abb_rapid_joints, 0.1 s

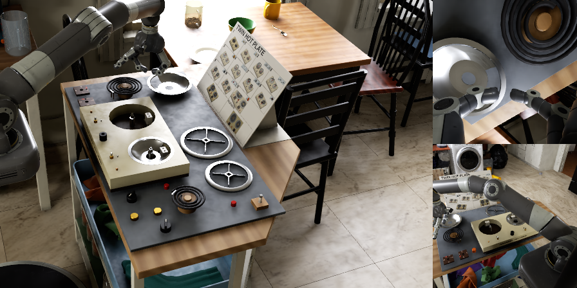R joints -22 68 33 43 -58 89 -118, 685 422 921, 0 0 -100, -73 69 0, 17, tips 0 -22 158, 30 125 157, 0 19 160, -30 125 157. Torso joints 764. Base. Camera -41 -1405 2050, 40 70 -59, 89 -45 8
MoveAbsJ [-22.4,67.8,32.7,43.1,-57.5,89.5,-118.0], vmax, fine, tool0;
g_MoveTo 16.9;
Set_thumb [0.0,-21.5,157.7];
Set_index [30.3,124.6,156.9];
Set_middle [0.0,18.6,160.1];
Set_ring [-30.3,124.7,156.8];
Set_torso [764.0];
Set_base [0.0,0.0,0.0];

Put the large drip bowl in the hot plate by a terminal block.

MoveAbsJ [-22.3,68.5,32.7,43.6,-57.2,87.8,-117.1], vmax, fine, tool0;
g_MoveTo 16.7;
Set_thumb [0.0,-21.8,157.9];
Set_index [30.3,124.5,157.0];
Set_middle [0.0,18.5,160.2];
Set_ring [-30.3,124.5,157.0];
